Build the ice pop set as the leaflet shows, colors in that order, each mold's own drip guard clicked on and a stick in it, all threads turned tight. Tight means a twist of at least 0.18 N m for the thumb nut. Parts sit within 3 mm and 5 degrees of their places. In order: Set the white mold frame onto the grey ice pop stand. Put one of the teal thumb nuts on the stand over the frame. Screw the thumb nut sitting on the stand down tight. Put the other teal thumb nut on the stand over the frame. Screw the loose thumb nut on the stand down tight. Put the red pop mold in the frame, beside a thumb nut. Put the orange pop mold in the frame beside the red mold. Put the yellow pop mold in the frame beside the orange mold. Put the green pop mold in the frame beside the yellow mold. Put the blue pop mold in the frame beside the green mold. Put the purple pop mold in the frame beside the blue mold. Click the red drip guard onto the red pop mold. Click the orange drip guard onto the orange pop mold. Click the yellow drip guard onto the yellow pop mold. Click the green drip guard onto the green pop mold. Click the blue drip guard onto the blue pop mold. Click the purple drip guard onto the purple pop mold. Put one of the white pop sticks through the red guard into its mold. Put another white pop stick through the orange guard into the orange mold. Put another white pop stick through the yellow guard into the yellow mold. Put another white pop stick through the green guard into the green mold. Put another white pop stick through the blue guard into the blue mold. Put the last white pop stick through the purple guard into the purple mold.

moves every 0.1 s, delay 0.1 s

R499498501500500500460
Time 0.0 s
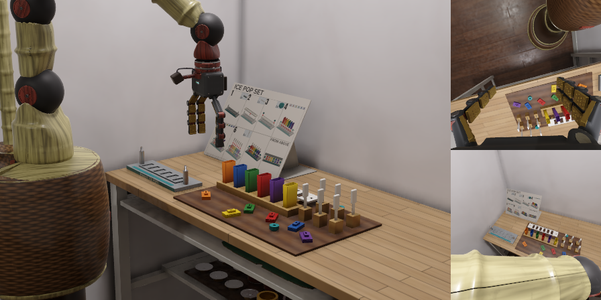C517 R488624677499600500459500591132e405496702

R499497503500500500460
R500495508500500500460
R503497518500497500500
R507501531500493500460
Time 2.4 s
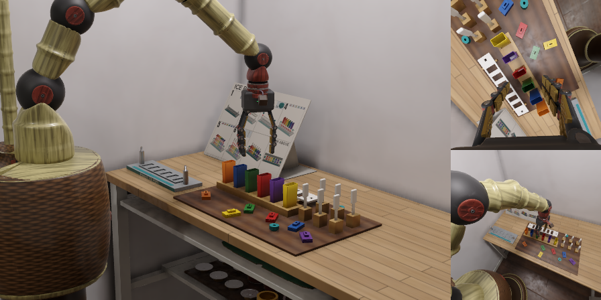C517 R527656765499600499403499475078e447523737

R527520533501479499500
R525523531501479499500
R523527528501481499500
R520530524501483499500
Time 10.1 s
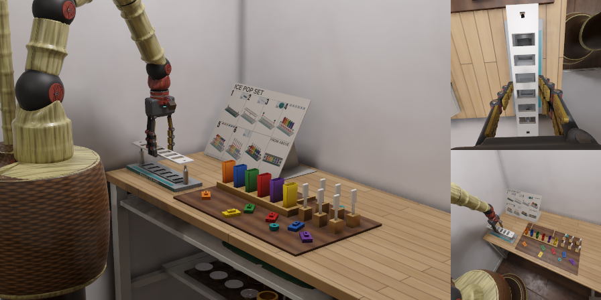C517 R446673826500600500419500441057e411520770

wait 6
R500499498
R501500497
R502501495
R502502495
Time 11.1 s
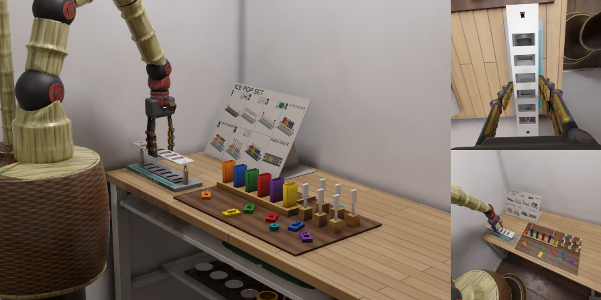C517 R446673826500600500419500441057e412521770

R501503497
R500504498
R499504499
R499504499
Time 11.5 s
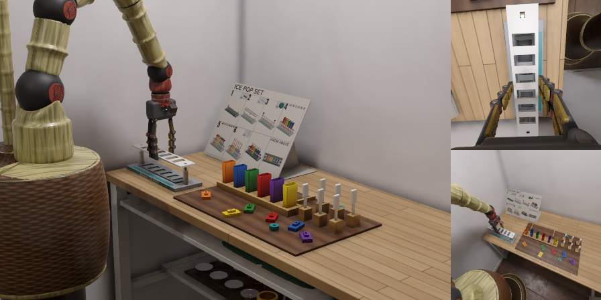C517 R447675825500600500419500441057e412522771

R500504499
R500504498
R499504498
R499504498
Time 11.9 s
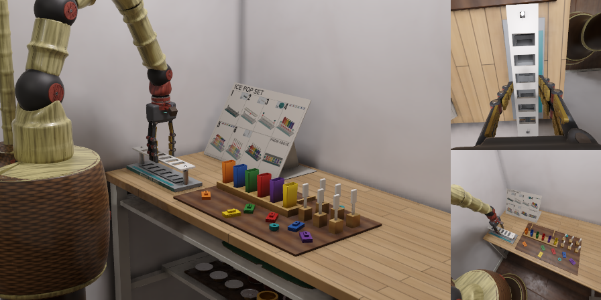C517 R447678825500600500419500441057e413523772

R499504499
R500504499
hold
R500498498
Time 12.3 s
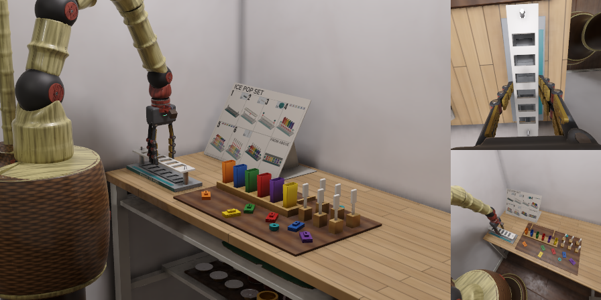C517 R447679825500600500419500441057e414524773

hold
hold
R499498499
hold
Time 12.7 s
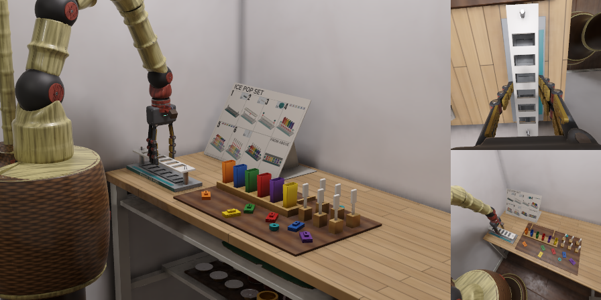C517 R447679825500600500419500441057e414524773

hold
R500498498
R502498496
R503498494
R504498492
R505498491
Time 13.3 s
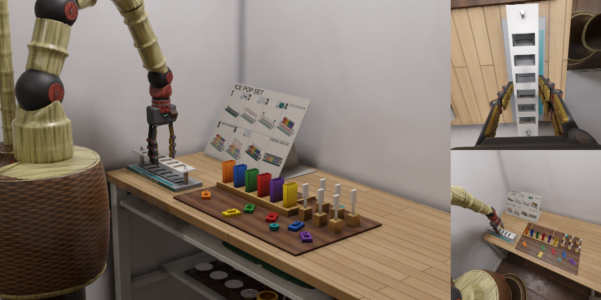C517 R447679825500600500419501441057e414524772

R505499490
R504499491
R504499491
R504498492
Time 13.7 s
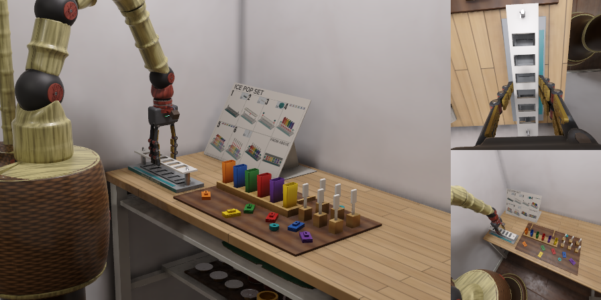C517 R449679822500600501419501441057e415523771

R504498492
R504498492
hold
hold
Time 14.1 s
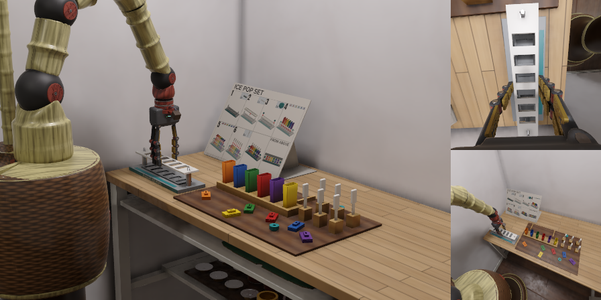C517 R450679821500600500419500441057e415523770

R501499496
hold
hold
R499498499500500500500
hold
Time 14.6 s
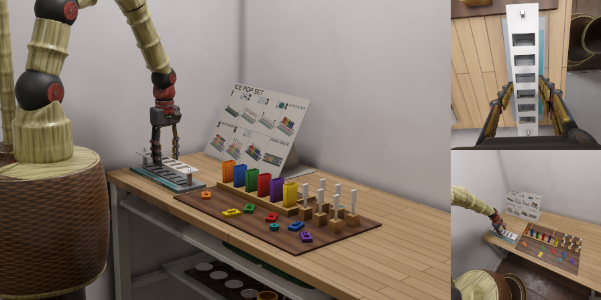C517 R450679820500600501419500441057e416523770

hold
R500498499
R499498499
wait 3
R500498499500500500515
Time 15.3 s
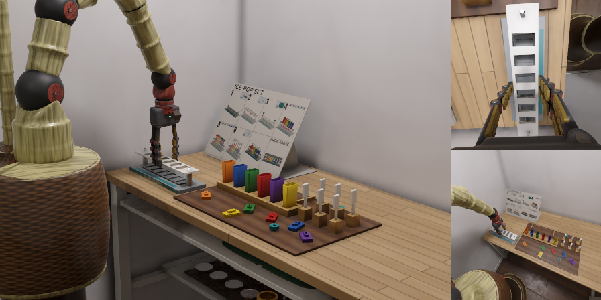C517 R450679821500600501419500441057e415523770

hold
hold
hold
hold
hold
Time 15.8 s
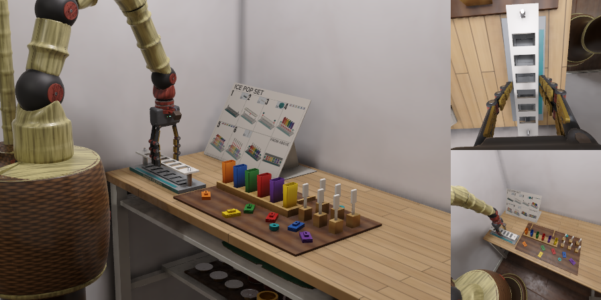C517 R450679821500600500419500441072e415523770

R499497498
R500493497
R502487495500500500470
R507481489499501500500
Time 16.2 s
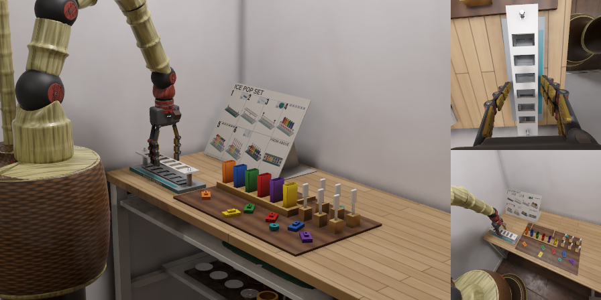C517 R450678820500600500419500441072e415522769

R512478481499502500500
R520482470500504500500
R527489461500506500500
R530496454500508500500
